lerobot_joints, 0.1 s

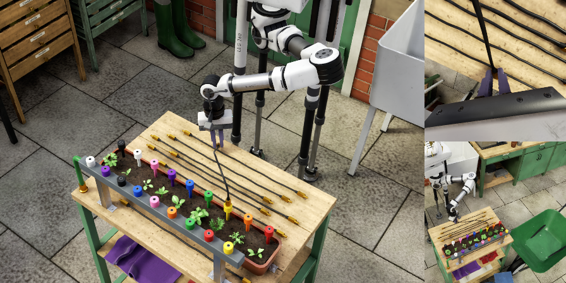R joints -54 107 101 135 93 78 -107, 594 -34 879, 10 14 -98, 45 -89 -8, 13. Torso joints 639. Base. Camera 1743 504 2199, -63 -30 -72, -43 90 -1
{"j1.pos": -54.1, "j2.pos": 106.8, "j3.pos": 101.1, "j4.pos": 135.4, "j5.pos": 93.0, "j6.pos": 77.6, "j7.pos": -107.2, "grip.pos": 11, "t1.pos": 639.2, "forward.pos": 0.0, "left.pos": 0.0, "turn_left.pos": 0.0}

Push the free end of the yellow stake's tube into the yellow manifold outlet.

{"j1.pos": -56.1, "j2.pos": 108.6, "j3.pos": 95.6, "j4.pos": 135.7, "j5.pos": 89.7, "j6.pos": 79.9, "j7.pos": -105.3, "grip.pos": 0, "t1.pos": 640.6, "forward.pos": 0.0, "left.pos": 0.0, "turn_left.pos": 0.0}
